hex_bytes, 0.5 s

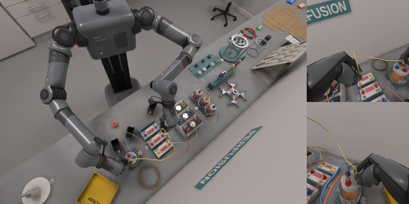R -95 855 19, 44 85 30, 64 -6 -76, 0, tips 16 48 121, 25 66 127, 6 37 115, -14 43 56. L 91 746 179, -29 93 -22, -61 0 80, 0, tips 16 -42 122, 25 -62 125, 6 -44 120, -14 -43 57. Base. Camera 1780, 5 92 40, 100 -6 0

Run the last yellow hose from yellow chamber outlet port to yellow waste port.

7B77FB889800800800FFF800800800800800800800800800800800800800800800800800800FFF800800800800800800800800800800800800800800800
